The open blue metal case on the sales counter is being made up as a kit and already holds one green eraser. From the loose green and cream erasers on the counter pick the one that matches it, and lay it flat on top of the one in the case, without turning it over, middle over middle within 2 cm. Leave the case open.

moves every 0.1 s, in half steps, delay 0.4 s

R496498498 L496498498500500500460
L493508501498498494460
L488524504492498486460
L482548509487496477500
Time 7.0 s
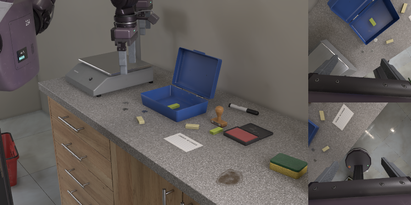C522 R476595564500600500483500401110e411518523 L488592679500600500483500401110e413515695

L476570511483494472460
L475578504483494472465
R499500498 L478576495486494476500
L482574486487494477500
L491574463487494477500e475610543
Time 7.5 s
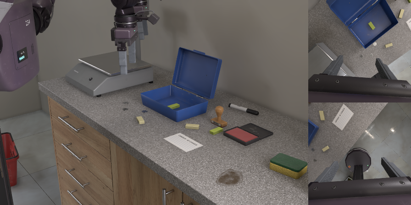C522 R476595563500600500483500401110e411518523 L486601680513599493485495401076e407522707

L501576440487492477500e486568521
L514562425487490477500e509566511
L529546414487490477500e539622505
L537532417489490480500e556662487
L540520425492490483500e558650470
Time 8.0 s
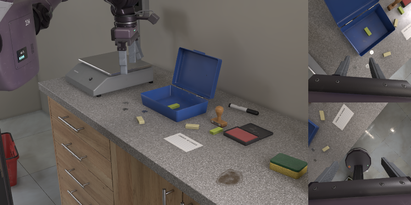C522 R476595564500600500483500401110e411518523 L483623675536591480489483402048e395553727

L546512420493490485500e567624452
L553512415493488485500
L560510412496486485500
L563512412498486488500
L564514413501486489500
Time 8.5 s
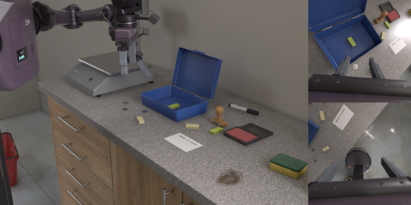C522 R477595564500600500483500401110e412518523 L492633653554581476494475403048e404584726

L568516418503486490500
L570518424504484492500
L571522428506484495500
L571526431508484497500
L573528432510484497500
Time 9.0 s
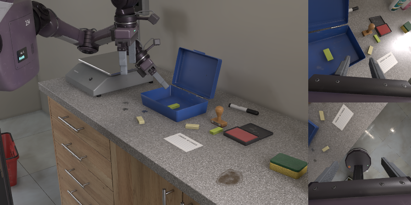C522 R477595563500600500483500401110e411518523 L510637629565573482503473404048e424608705

L574532436512484498500
L575536440513484500500
L571538448516484500500
L562536459518482501500
L549530471518484501500
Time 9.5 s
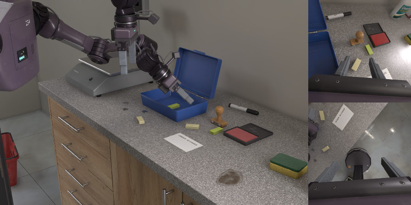C522 R477595564500600500483500401110e411518523 L531644609569572497516480403048e439612680

L533520484516488500500
L521512494510492500500
L508506504504496499500
hold
hold
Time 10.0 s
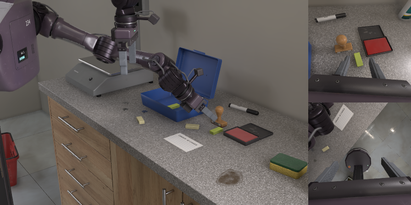C522 R477595563500600500483500401110e411518523 L548654596567571519531497405048e449602651

hold
hold
hold
L494498502
hold
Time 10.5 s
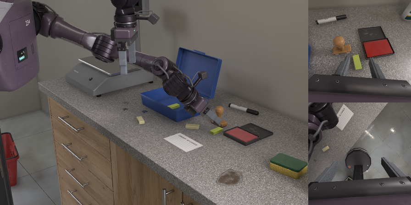C522 R476595563500600500483500401110e411518523 L550655595567570524533500406048e450599643

hold
hold
L496510501
L496526501
L497538502
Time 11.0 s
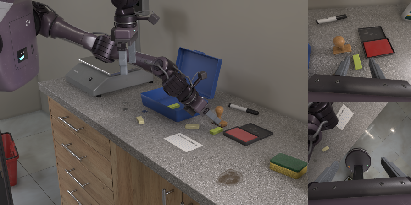C522 R476595563500600500483500401110e411518523 L550655595567570524533500406048e450600643

L497540502
L496532501
L497522502500500500460
L495512504500500500460
L494504502500500500460
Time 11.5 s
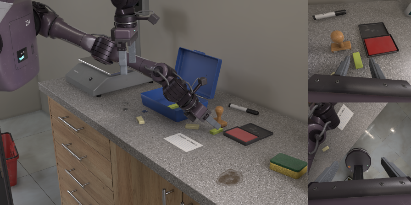C522 R476595563500600500483500401110e411518523 L550662596567571524533500406048e449601642

L496500501
L496498501
L496496501500500500466
hold
hold
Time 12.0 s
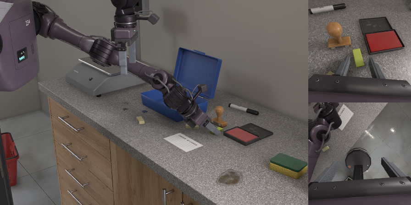C522 R476595563500600500483500401110e411518523 L550667596567571524534500406042e448602639

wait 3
L495496504
hold
hold
L494496502
hold
L495494504
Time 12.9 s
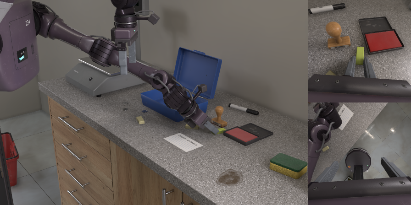C522 R476595563500600500483500401110e411518523 L550667595567571524534500406019e448602638

L497480502
L496460501e508484504
L494434502500496500500e511478504
L493414508500492500500e511478507
L484408518500492500500e510486523
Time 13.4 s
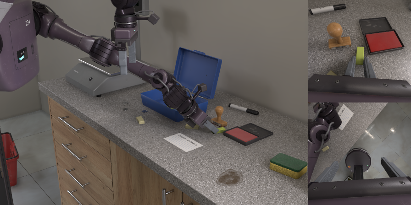C522 R476595563500600500483500401110e411518523 L550666596567571524534500406019e448602639

L473412537500492500500
L457438562500492500500
L445464582500490500500
L440486591501490502500
L440498591501490502500
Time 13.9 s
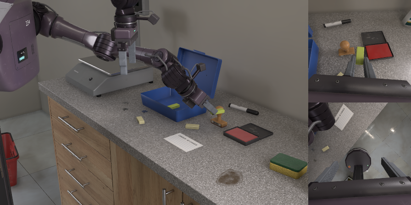C522 R476595563500600500483500401110e411518523 L548646598566570527538500407019e450599645

L437502591501490502500
R496500498 L436502589500490500500
L436502589500490500500
L437504591501490502500
L437510588501490502500
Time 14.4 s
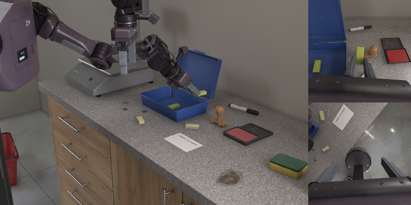C522 R476595564500600500483500401110e411518523 L533638621563571532545500411019e444612663

L441518583501492502500e442532533
L453536563501492502500e459514538
L470550539501490502500e476498544
L484546518500492500500e494490538
L492534506500494500500
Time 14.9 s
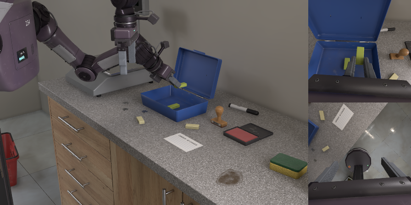C522 R476595564500600500483500401110e411518523 L517640646560571537553500415019e426628675

L496516501
hold
hold
hold
L498498497
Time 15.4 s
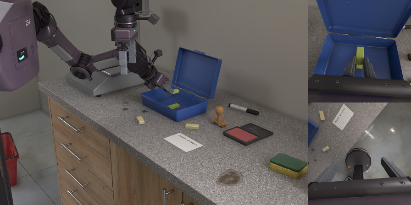C522 R477595564500600500483500401110e411518523 L512650654557570542559500419019e419629684

L498506497
L500516497
L502528499500502500500
L502538499
L502536499
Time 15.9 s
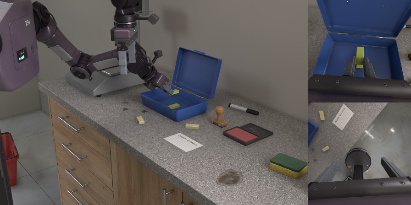C522 R476595564500600500483500401110e411518523 L512650654557571542559500419019e419629684

L500528500
L500520500
L499514498
L497506500
L497502500
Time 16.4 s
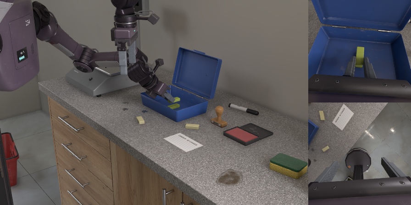C522 R476595564500600500483500401110e411518523 L513660654558571541558500418019e422624690

hold
hold
hold
hold
L498498497
L499498493
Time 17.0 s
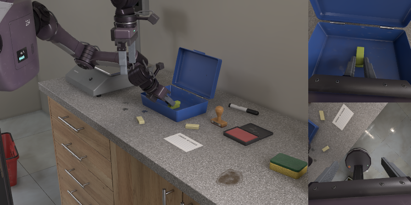C522 R476595564500600500483500401110e411518523 L513663654558571541558500418019e423621693

hold
hold
hold
L496498498500502500529
hold
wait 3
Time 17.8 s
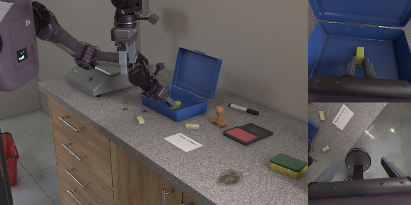C522 R476595564500600500483500401110e411518523 L513663653558571541558500418019e423621692

hold
L497496500
L496482498
L495462497
L491436492
